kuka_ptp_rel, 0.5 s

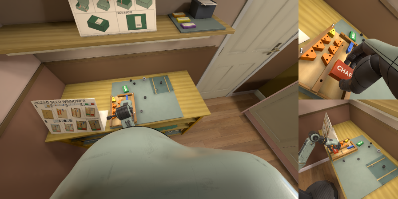R joints -5 -7 134 -8 -92 11, 489 22 116, -1 0 -100, 99 -17 -1, 43, tips 20 24 149, 30 85 150, 8 85 150, -13 52 67. Torso joints 703. Base. Head -20 57. Camera 102 -24 830, 51 -19 -84, -34 -94 0

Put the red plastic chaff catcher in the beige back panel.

PTP_REL {A1 0.07, A2 0.51, A3 -0.80, A4 0.06, A5 0.05, A6 -0.04}
GRIP(28.4)
SET_base({forward -32.5, left 0.0, turn_left -0.11})
